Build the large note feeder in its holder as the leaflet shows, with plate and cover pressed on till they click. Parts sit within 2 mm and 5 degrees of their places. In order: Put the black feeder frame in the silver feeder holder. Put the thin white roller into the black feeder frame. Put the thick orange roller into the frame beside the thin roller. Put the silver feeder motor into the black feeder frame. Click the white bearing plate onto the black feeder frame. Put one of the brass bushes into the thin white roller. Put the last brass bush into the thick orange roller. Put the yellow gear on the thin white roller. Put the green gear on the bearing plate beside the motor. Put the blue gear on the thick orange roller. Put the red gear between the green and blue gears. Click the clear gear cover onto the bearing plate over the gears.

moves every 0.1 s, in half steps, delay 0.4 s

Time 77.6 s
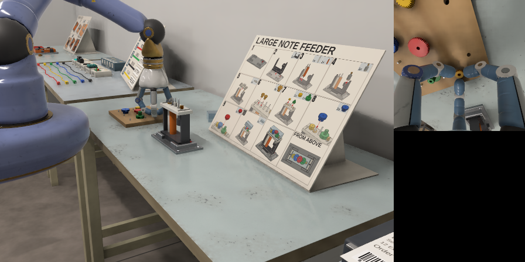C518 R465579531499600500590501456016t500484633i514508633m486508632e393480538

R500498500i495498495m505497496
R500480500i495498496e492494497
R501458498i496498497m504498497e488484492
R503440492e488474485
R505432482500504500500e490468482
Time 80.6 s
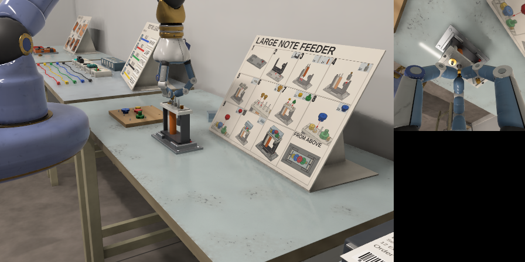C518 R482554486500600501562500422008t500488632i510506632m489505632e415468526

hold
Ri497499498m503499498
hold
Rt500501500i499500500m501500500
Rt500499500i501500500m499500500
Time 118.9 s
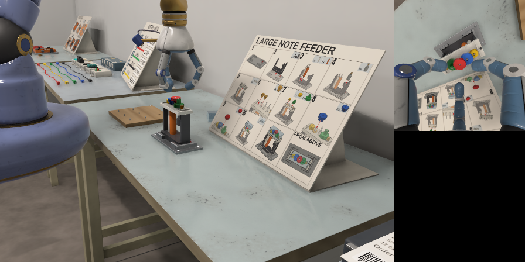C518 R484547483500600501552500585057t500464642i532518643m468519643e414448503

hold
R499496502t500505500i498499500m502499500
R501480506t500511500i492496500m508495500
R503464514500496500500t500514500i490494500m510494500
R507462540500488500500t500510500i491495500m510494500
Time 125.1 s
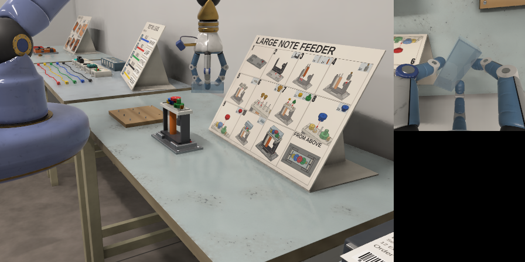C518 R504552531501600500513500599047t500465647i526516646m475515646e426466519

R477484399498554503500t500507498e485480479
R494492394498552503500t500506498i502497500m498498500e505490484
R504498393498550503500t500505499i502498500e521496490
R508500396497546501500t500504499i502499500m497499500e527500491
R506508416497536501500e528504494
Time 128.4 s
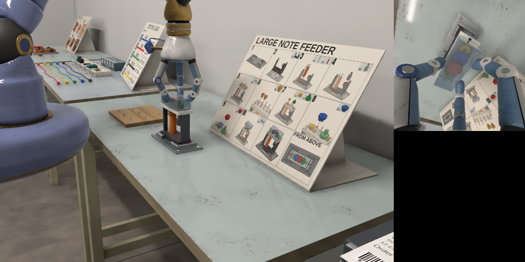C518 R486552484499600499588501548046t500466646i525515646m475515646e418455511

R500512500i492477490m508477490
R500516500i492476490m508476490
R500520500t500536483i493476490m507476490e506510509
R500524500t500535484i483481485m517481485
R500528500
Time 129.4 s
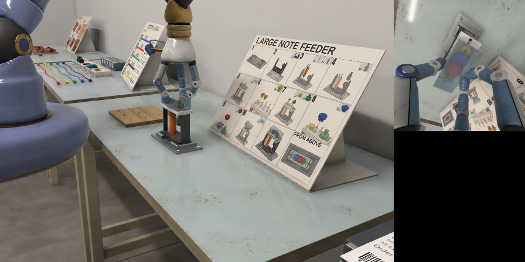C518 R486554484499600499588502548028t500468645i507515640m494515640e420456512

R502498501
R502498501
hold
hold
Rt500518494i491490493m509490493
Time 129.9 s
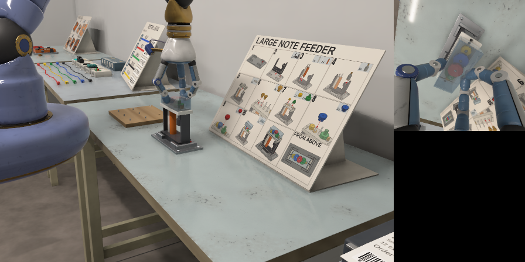C518 R486554484498600499588502548028t500468645i506516640m494516640e419456512

Rt500501500i499500500m501500500
Rt500499500i501500500m499500500
Rt500499500i501500500m499500500
Rt500499500i502500500m498500500
Rt500498500i502501500m498501500
Rt500491500i517506503m483506503
Rt500489500i523504505m477504505
Rt500493501i521502505m479502505
Rt500499501i513500503m487500503
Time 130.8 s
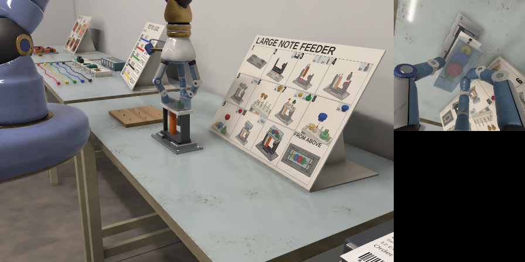C518 R486553484499600499588501548033t500465646i508517641m492517641e419455512

Rt500504500i506499501m494500501
Rt500505500m497500501
Ri502500500m498500500
hold
hold
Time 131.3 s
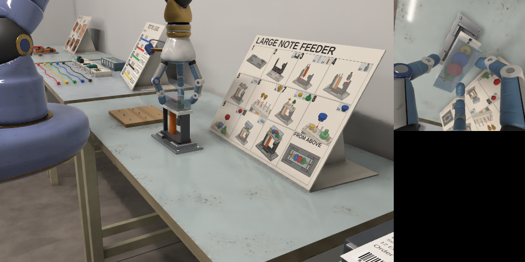C518 R486553484499600499588501548063t500456647i531520646m469520646e419455512

R500474500
R498448499
R491430496e467478488
R483422494e459476486
R465422492e445472479
R449426486499502502500e434470477
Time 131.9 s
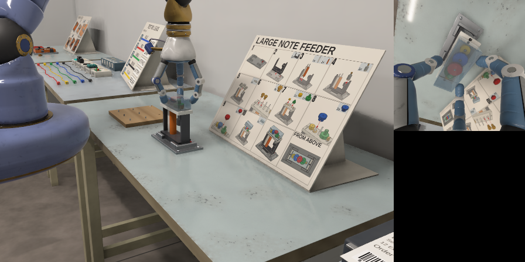C518 R486551484500600499588501548063t500460647i534520646m466520646e418454511

R449440486e441478481
R462456490e457488489
R478478493
hold
hold
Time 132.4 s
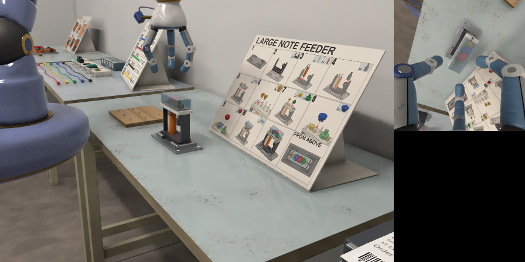C518 R479532482500600500588500548063t500460647i534520646m466520646e405447506

hold
hold
hold
hold
hold
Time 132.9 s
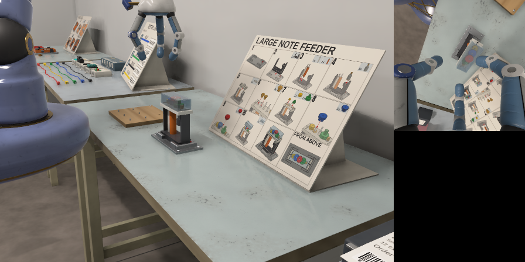C518 R474526480499600499588501547063t500460647i534520646m466520646e399445504

hold
hold
hold
hold
hold
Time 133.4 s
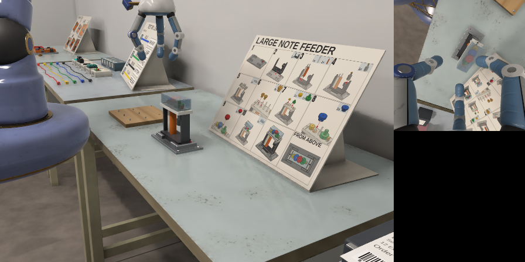C518 R474526480499600499588501547063t500460647i534520646m466520646e399446504

hold
hold
hold
hold
hold
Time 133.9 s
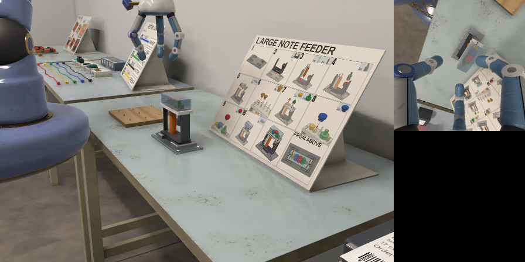C518 R474526480499600499588501547063t500460647i534520646m466520646e399446504

done
